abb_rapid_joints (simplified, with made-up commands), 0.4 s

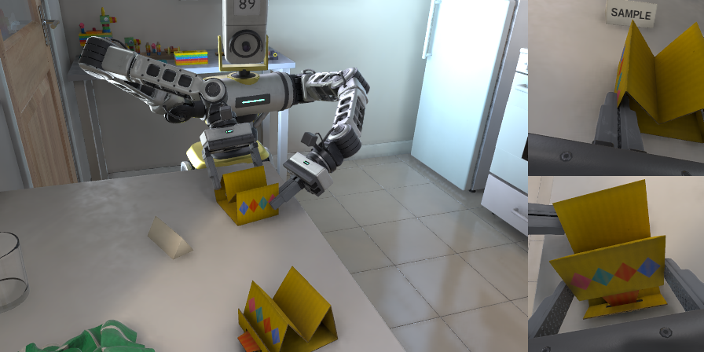R joints -32 134 44 121 -93 55 -112, 480 -204 57, 61 3 -79, 5 -100 0, 98. L joints 107 -3 -125 48 6 46 -79, 573 -160 34, 6 -86 -51, -100 -4 -4, 1. Torso joints 231. Base. Camera 1303 -542 507, -80 39 -45, 44 90 1
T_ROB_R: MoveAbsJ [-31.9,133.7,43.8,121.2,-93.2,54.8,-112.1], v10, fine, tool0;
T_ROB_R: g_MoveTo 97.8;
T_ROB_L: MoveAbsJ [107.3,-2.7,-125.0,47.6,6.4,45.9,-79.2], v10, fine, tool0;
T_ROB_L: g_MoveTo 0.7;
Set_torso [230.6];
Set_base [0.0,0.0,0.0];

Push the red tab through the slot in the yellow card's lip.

T_ROB_R: MoveAbsJ [-31.9,133.6,43.5,122.0,-93.9,54.8,-111.3], v20, fine, tool0;
T_ROB_R: g_MoveTo 87.8;
T_ROB_L: MoveAbsJ [107.9,-2.3,-125.0,49.4,5.6,44.3,-80.1], v20, fine, tool0;
T_ROB_L: g_MoveTo 0.0;
Set_base [-0.2,0.0,0.0];
